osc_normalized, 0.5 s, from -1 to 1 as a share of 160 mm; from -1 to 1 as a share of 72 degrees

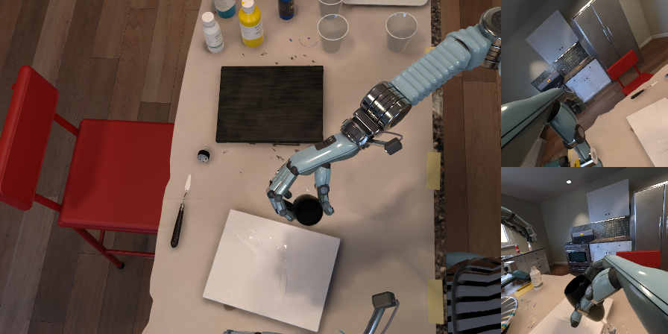R 547 -107 184, -10 74 -66, 98 20 8, 57, tips 16 42 128, 24 115 127, 7 116 128, -11 114 123, -28 113 106. L 580 149 310, 0 0 -100, -100 0 0, 108, tips 16 -23 126, 25 -155 127, 6 -155 127, -11 -156 122, -28 -156 103. Camera 533 149 1148, 12 -33 -94, -99 -10 -9

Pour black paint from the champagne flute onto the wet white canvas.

[0.308, 0.305, -0.150, -0.202, -0.073, 0.001, 0.23, 0.000, 0.000, 0.000, 0.000, 0.000, 0.000, 0.000, 0.000, 0.000, 0.000, 0.000, 0.000, 0.000, 0.000, 0.000, 0.000, 0.006, 0.000, 0.000, 0.000, 0.001, -1.00, 0.000, 0.000, 0.000, 0.000, 0.000, 0.000, 0.000, 0.000, 0.000, 0.000, 0.000, 0.000, 0.000, 0.000, 0.000]
